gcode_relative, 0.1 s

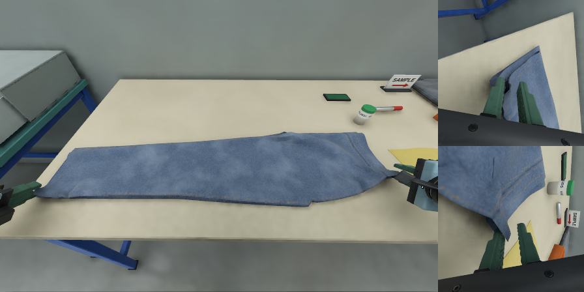R 475 -516 48, 76 -23 -61, 61 -5 79, 20. L 420 498 42, 79 0 -61, 53 -50 68, 20. Base. Head 0 48. Camera 203 0 460, 67 0 -74, 0 -100 0

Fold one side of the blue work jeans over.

T1 G91 G1 X0.0 Y0.0 Z0.0 A0.0 B0.0 C0.0 S30.3
T2 G91 G1 X-0.5 Y-0.2 Z0.3 A0.0 B0.0 C0.0 S29.8
